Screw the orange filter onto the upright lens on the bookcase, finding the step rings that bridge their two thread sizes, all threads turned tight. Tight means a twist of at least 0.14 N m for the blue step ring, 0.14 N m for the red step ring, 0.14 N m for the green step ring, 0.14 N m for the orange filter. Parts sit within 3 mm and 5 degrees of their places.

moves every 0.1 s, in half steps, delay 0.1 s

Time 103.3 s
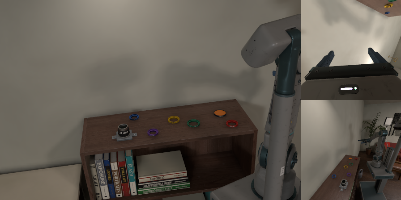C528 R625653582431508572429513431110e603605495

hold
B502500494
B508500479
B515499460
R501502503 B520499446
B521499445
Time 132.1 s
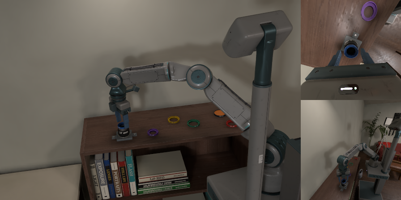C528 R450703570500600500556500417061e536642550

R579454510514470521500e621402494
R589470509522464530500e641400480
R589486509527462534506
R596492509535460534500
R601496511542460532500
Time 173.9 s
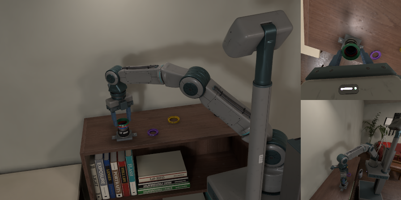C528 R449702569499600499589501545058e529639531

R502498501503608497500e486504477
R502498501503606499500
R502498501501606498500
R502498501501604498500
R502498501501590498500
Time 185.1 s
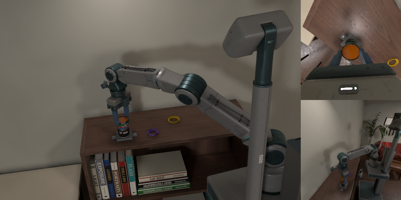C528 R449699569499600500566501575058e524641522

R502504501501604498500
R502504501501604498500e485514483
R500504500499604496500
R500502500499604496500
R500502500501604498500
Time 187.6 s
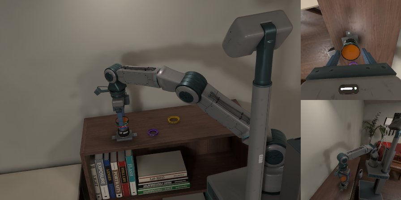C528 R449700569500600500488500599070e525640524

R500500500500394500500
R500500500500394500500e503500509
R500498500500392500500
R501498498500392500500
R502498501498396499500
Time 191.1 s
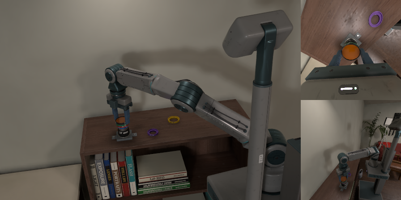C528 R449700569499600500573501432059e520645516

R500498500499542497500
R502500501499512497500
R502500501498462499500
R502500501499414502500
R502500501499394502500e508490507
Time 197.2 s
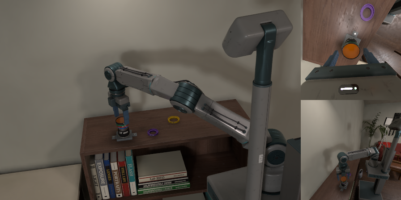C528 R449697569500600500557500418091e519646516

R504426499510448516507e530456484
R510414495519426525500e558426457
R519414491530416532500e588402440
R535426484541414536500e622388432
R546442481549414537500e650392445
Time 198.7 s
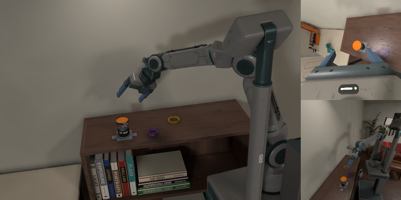C528 R461667564439575527577549540099e570608503

hold
hold
hold
hold
hold
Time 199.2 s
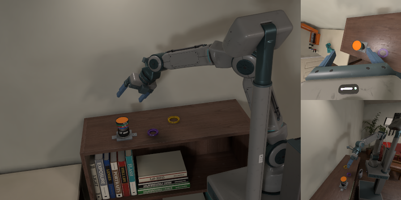C528 R461668564439575527578549540099e570608503

done
